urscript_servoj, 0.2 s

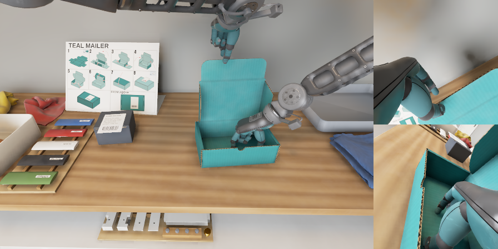R joints -51 29 -39 98 12 -9 -39, -55 -83 17, 0 1 -100, 36 93 0, 32, tips 15 14 124, 15 79 125, 6 43 75, -10 41 66. L joints -59 19 -68 126 82 67 -101, 51 -15 294, 26 0 -97, -97 0 -26, 11, tips 15 -29 124, 15 -66 126, 6 -44 74, -10 -40 66. Torso joints 591. Base. Camera -566 145 471, 83 -6 -55, -8 -100 -1
servoj([-0.8978, 0.5090, -0.6864, 1.7096, 0.2029, -0.1553, -0.6806]) # right
rq_move(169) # right
set_thumb([0.015, 0.014, 0.124]) # right
set_index([0.015, 0.079, 0.125]) # right
set_middle([0.006, 0.043, 0.075]) # right
set_ring([-0.010, 0.041, 0.066]) # right
servoj([-1.0288, 0.3329, -1.1921, 2.1957, 1.4248, 1.1665, -1.7695]) # left
rq_move(227) # left
set_thumb([0.015, -0.029, 0.124]) # left
set_index([0.015, -0.066, 0.126]) # left
set_middle([0.006, -0.044, 0.074]) # left
set_ring([-0.010, -0.040, 0.066]) # left
set_torso([0.591])
set_base([0.000, 0.000, 0.0000])

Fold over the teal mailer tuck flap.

servoj([-0.8807, 0.4873, -0.6847, 1.6730, 0.1956, -0.1582, -0.6858]) # right
rq_move(139) # right
set_thumb([0.015, 0.010, 0.125]) # right
set_index([0.016, 0.093, 0.125]) # right
set_ring([-0.010, 0.040, 0.065]) # right
servoj([-0.9475, 0.3564, -1.2176, 2.1623, 1.4835, 1.2137, -1.7461]) # left
rq_move(230) # left
set_index([0.015, -0.065, 0.126]) # left
set_middle([0.006, -0.043, 0.074]) # left
